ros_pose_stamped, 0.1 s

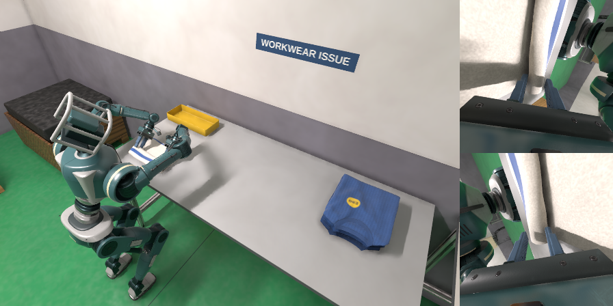R 392 -76 846, -80 0 -60, 60 0 -80, 35. L 388 163 842, -78 0 -62, -62 -1 78, 35. Base. Camera -340 -1067 1923, 62 43 -66, 58 -82 0
right_pose: {position: {x: 0.3921, y: -0.0758, z: 0.8460}, orientation: {x: -0.633, y: -0.631, z: 0.318, w: 0.316}}
right_gripper: {position: 0.0355}
left_pose: {position: {x: 0.3879, y: 0.1627, z: 0.8424}, orientation: {x: 0.640, y: -0.635, z: -0.306, w: 0.306}}
left_gripper: {position: 0.0349}
base: {forward: 0.0000, left: 0.0000, turn_left: 0.000}

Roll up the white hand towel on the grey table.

right_pose: {position: {x: 0.4016, y: -0.0757, z: 0.8479}, orientation: {x: -0.640, y: -0.637, z: 0.305, w: 0.304}}
left_pose: {position: {x: 0.3982, y: 0.1626, z: 0.8441}, orientation: {x: 0.646, y: -0.641, z: -0.294, w: 0.294}}
base: {forward: 0.0000, left: 0.0001, turn_left: 0.000}
